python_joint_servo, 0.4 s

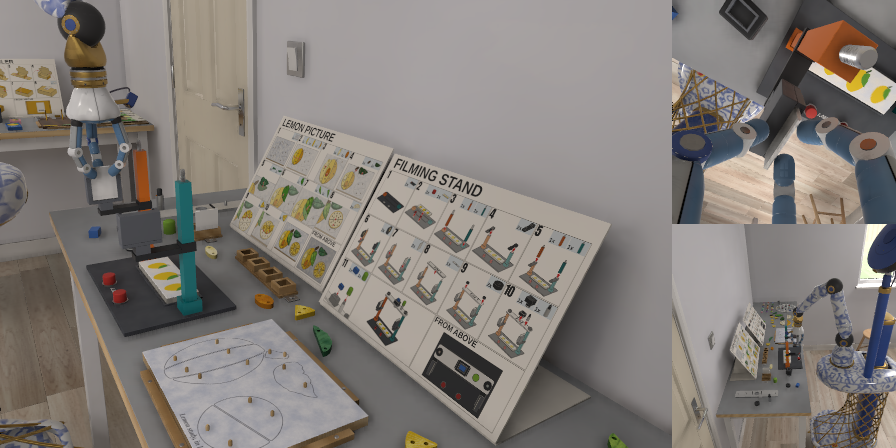R joints 18 9 -17 129 5 41 51, 345 -185 211, 3 -1 -100, 1 -100 1, 26, tips 0 -22 147, 17 10 147, -18 10 147. Torso joints 589. Base. Camera 167 -1270 476, 51 79 -33, 85 -53 4
arm.servo_j([0.306, 0.163, -0.298, 2.245, 0.090, 0.717, 0.891])
arm.gripper.move(0.026)
arm.move_thumb(0.000, -0.022, 0.147)
arm.move_index(0.017, 0.010, 0.147)
arm.move_middle(-0.018, 0.010, 0.147)
torso.move(0.589)
base.move(0.000, 0.000, 0.000)

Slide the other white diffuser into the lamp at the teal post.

arm.servo_j([0.305, 0.155, -0.299, 2.242, 0.086, 0.727, 0.895])
arm.move_index(0.018, 0.010, 0.147)
arm.move_middle(-0.018, 0.011, 0.147)
